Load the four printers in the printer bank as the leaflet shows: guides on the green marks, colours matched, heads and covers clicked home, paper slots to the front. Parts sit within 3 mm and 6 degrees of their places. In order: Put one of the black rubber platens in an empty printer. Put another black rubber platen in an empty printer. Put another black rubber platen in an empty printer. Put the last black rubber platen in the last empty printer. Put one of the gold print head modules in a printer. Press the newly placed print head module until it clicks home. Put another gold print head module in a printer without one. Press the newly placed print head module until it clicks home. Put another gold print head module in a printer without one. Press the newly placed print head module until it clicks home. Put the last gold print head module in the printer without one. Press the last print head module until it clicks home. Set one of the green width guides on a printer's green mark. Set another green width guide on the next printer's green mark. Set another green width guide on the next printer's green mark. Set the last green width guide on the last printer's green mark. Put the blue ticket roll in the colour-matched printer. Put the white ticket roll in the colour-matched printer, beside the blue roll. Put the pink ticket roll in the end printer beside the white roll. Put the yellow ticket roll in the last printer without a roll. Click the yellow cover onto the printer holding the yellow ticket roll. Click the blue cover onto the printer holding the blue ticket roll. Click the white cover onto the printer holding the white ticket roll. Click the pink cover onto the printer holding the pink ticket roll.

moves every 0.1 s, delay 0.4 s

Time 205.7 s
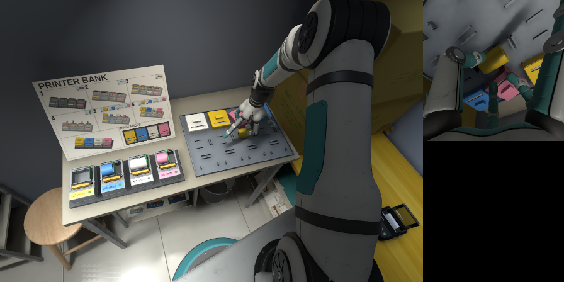C557 R559686387499600501471499596052t500466646i613463629m520528647r480527646l387463629e556545322

R500514498
R500518498500501499500
R501518499
R500514499500500500500
R500508499t500502500m499498500r501499500
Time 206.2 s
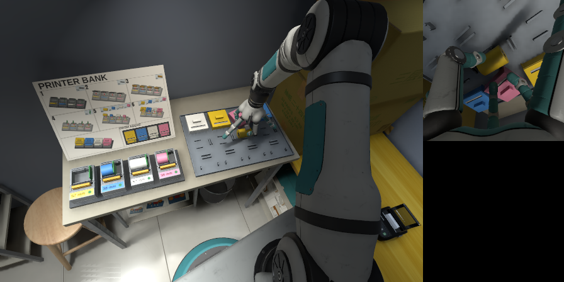C557 R558688387499600500471499596052t500466646i613463629m520528647r480527646l387463629e556545323

R500503499t500505500m497496500r503496500
R500502499m497496500
Rt500505500m497495500r503496500
Rt500505500m497495500r503496500
Rt500499500m500499500r501498500
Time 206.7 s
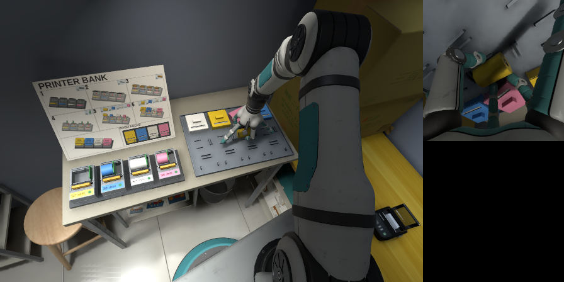C557 R558696387500600500471500596050t500467646i613463629m519527647r480527646l387463629e556551326

Rt500504498i499500501m498497498r502497499l501500501
Rt500509496i496501503m496494496r504495497l504501503
Rt500513495i494502505m494491496r505492496l507502506
Rt500511495i494502505m495492496l506502505
Rt500511495i494502505m496491496l506502505
Ri494502505r504492496l506502505
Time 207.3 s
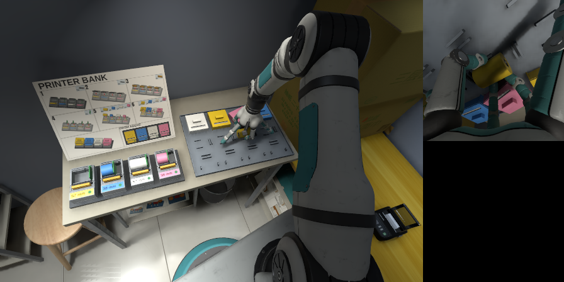C557 R558696387500600500471500596042t500470647i612463630m517523647r483523647l387463629e556552326

Ri494502504l506502505
R500497499i494502504l506502504
R500492499i494502504l504502503
R499485498i493502504
R494476497i494502503r503492497l503501501
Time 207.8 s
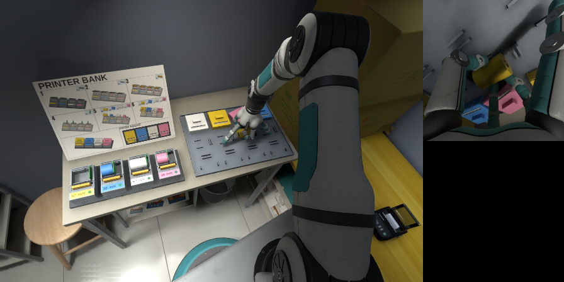C557 R558696387500600500471500596039t500472646i604466637m515523646r484523646l396466637e556552326

R486469495l501500501
R473470489i496502502m497491497l502500501
R461474484i496501502l502501501
R453481482l499500499
R451487482
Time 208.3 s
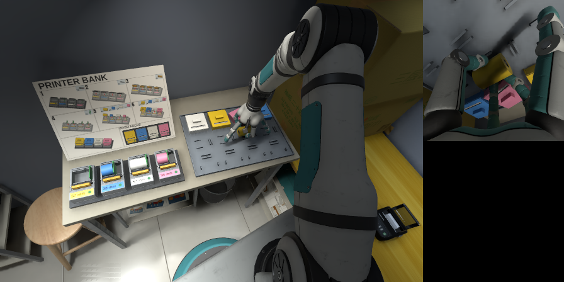C557 R557690387500600500471500596039t500472646i594469643m515523646r484522646l402468641e555547324

R450491482
R450493481
R450496481
R450498481
R450499481m497490496r502491496
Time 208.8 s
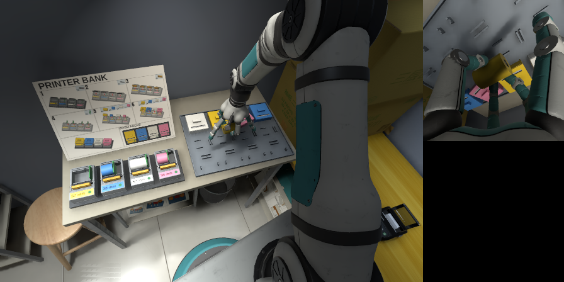C557 R537679379500600501472499596039t500472646i589471645m515522647r484523646l406470644e544535316

R450499481
R450499481
R450499481
R450499482
R450499482500499501500
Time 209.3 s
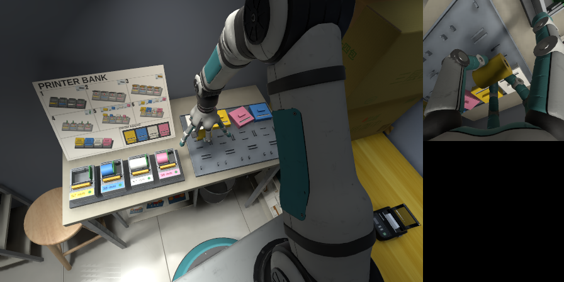C557 R510677368501600501472500596039t500472646i589471645m515522647r484522646l405469643e529532310

R451499481
R451499481
R451499482
R450499482
R451499482m498490496r502492497
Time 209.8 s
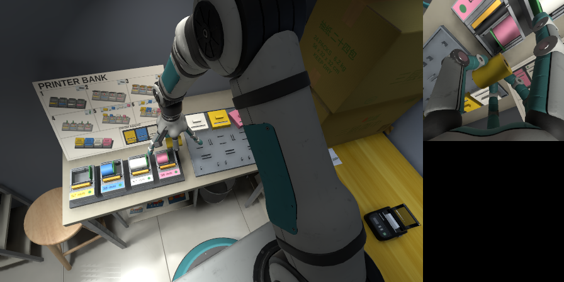C557 R482677357501600501471500596039t500472646i589471645m515522646r484522646l405469643e515533304

R451498481
R451499481
R451499482
R451499482
R451498482
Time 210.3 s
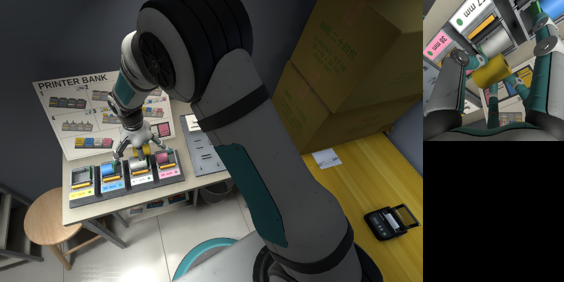C557 R455677346501600501471499596039t500472646i589471645m515522646r484522646l405469643e502537298

R451499482
R453500482
R459502484
R467504487
R479507492t500512495m499490496r501491497
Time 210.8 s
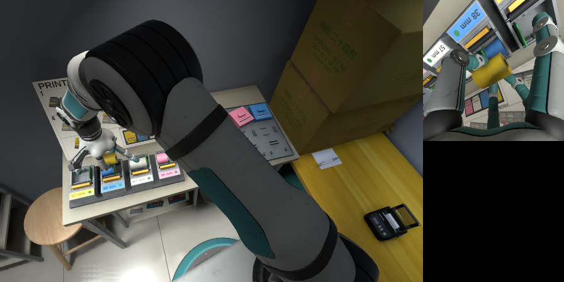C557 R428677335501600501471500596039t500471646i589471645m516522646r484522646l405469643e489546291

R489508495
R496505498
hold
hold
hold
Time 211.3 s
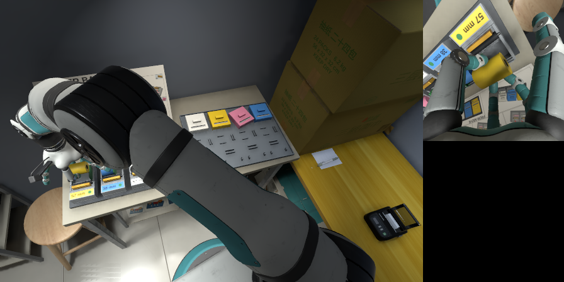C557 R407680327501600501471500596039t500471646i589471645m516522646r484522646l405469643e480557286

R502498499500499500500
R502499500
R501502501500500501500
R501505501499500502500
R502507500
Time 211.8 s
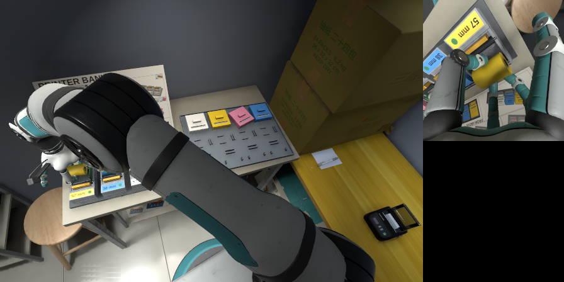C557 R406681327500600501471499596039t500471647i589471645m516521646r484522646l405469643e479559286

R502508500
R502507500
R501505500r500492498
R502503499
R502503499t500509496m499493497r501494498l496499498
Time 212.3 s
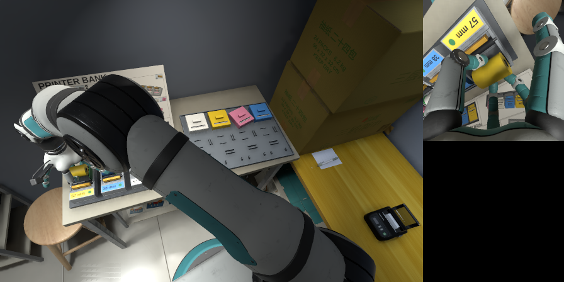C557 R406684327499600499470500595039t500471647i589471645m516521646r484522646l405469643e479560287

Rt500503499m500498499r500498499l499500499
Rt500499500m501500500r500500499l501500500
Rr500501500
Rm501501500r499501500l503501502
Rt500500499l501501501
